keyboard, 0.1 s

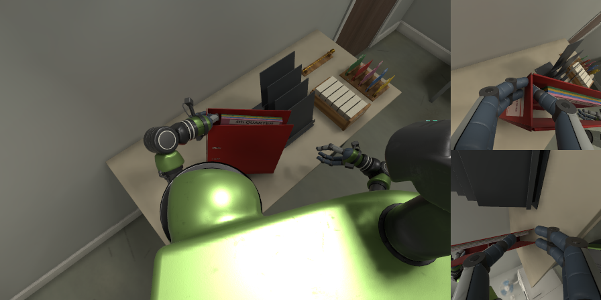R 443 1032 542, -82 42 39, 38 91 -18, 30, tips 0 -24 146, 12 23 147, -12 23 147. L -19 809 549, 21 66 72, 95 -33 2, 0, tips 0 7 144, 12 -4 145, -12 -10 147. Base. Camera 1922, 5 88 47, 100 -5 0

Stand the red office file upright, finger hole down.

R> x1
